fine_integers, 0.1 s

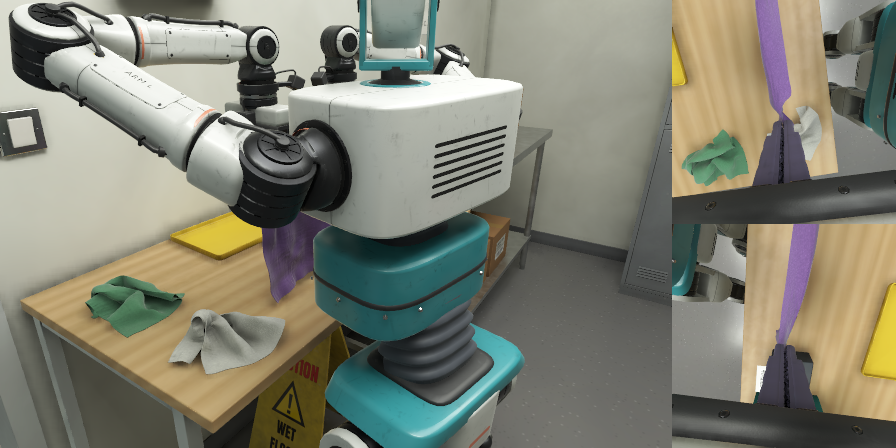R 340 -143 247, 0 1 -100, 98 17 0, 2. L 305 79 247, 1 0 -100, -99 -17 -1, 2. Base. Camera -396 549 536, 68 -63 -38, -68 -73 -1
33988,-14347,24660,-20171,-24050,-93,236,30484,7937,24668,-23999,20177,-99,189,0,0,0

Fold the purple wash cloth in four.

32430,-14762,26660,-19895,-24362,-1,15,28133,7497,26668,-24311,19902,-6,120,-6,4,2
